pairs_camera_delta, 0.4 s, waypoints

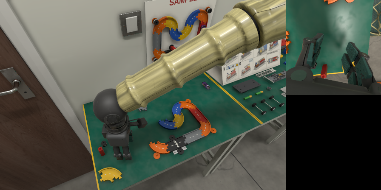R -63 186 547, 6 69 72, -3 73 -69, 54. Base. Camera 583, -5 -69 -72

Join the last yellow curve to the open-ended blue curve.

position x=-72 y=+56 z=-38 rotation rx=-0.9 ry=-8.5 rz=-8.0 | base forward=+0 left=+0 turn_left=+0.0
